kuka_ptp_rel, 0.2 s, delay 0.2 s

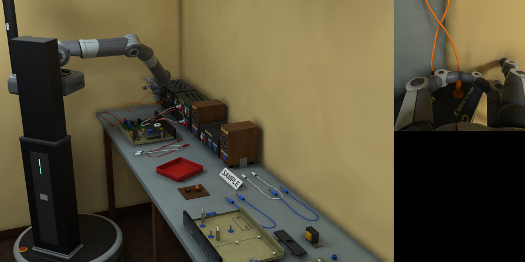R joints 47 84 36 64 29 39 -131, 820 -151 915, 63 55 -55, 39 40 83, 0, tips 0 -12 158, 30 97 175, 0 9 160, -30 98 175. Torso joints 923. Base. Camera -2004 -1589 1860, 87 35 -36, 37 -93 0

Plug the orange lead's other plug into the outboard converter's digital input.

PTP_REL {A1 1.18, A2 -0.29, A3 1.00, A4 1.55, A5 0.55, A6 -1.42, A7 -1.01}
SET_index({index_x 0.0, index_y 1.6, index_z -1.3})
SET_ring({ring_x 0.0, ring_y 1.1, ring_z -0.5})
